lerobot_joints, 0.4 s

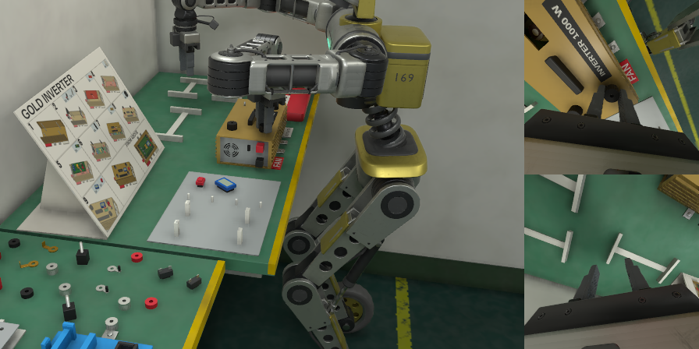R joints 95 45 -90 84 93 -94 10, 511 -252 137, 0 1 -100, -48 87 0, 47. L joints 94 24 -95 132 91 -85 144, 264 46 94, 0 0 -100, -59 80 0, 24. Torso joints 358. Base. Camera 226 1440 710, 2 -88 -48, -100 -4 3
{"right_j1.pos": 94.5, "right_j2.pos": 44.7, "right_j3.pos": -89.8, "right_j4.pos": 83.5, "right_j5.pos": 93.0, "right_j6.pos": -93.5, "right_j7.pos": 9.9, "right_grip.pos": 42, "left_j1.pos": 94.2, "left_j2.pos": 24.3, "left_j3.pos": -94.7, "left_j4.pos": 131.5, "left_j5.pos": 90.6, "left_j6.pos": -85.2, "left_j7.pos": 143.5, "left_grip.pos": 22, "t1.pos": 358.0, "forward.pos": 0.0, "left.pos": 0.0, "turn_left.pos": 0.0}

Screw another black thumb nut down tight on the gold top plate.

{"right_j1.pos": 94.5, "right_j2.pos": 44.7, "right_j3.pos": -89.8, "right_j4.pos": 83.5, "right_j5.pos": 93.0, "right_j6.pos": -93.5, "right_j7.pos": 9.9, "right_grip.pos": 42, "left_j1.pos": 93.1, "left_j2.pos": 24.5, "left_j3.pos": -94.2, "left_j4.pos": 131.5, "left_j5.pos": 90.1, "left_j6.pos": -85.7, "left_j7.pos": 91.0, "left_grip.pos": 13, "t1.pos": 357.7, "forward.pos": -0.2, "left.pos": 0.0, "turn_left.pos": 0.0}
